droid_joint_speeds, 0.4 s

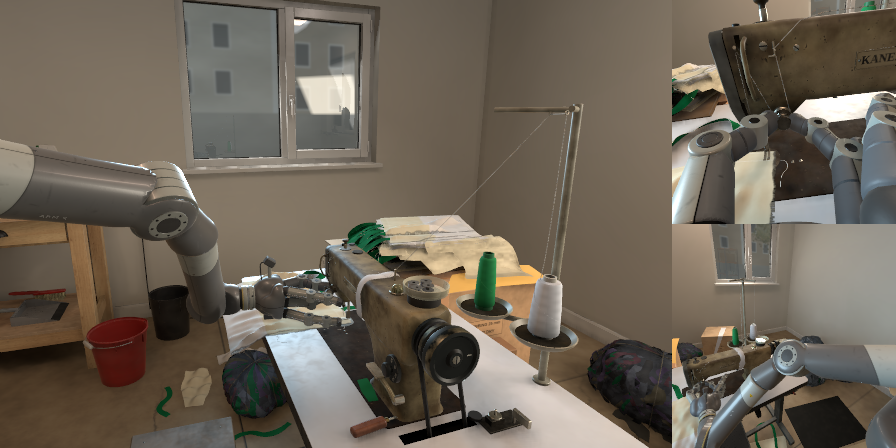R joints -25 99 38 61 50 -104 91, 745 422 880, 100 -7 -1, -7 -98 -16, 7, tips 0 -17 175, 30 103 173, 0 14 176, -30 95 176. Torso joints 879. Camera 421 -544 1302, 34 91 -24, 94 -34 1

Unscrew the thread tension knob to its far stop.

[0.03, -0.02, 0.04, 0.18, 0.06, -0.21, 0.11, 0.92, 0.000, -0.052, 0.019, 0.000, -0.009, 0.008, 0.000, 0.070, 0.031, 0.000, 0.000, 0.000, 0.000]
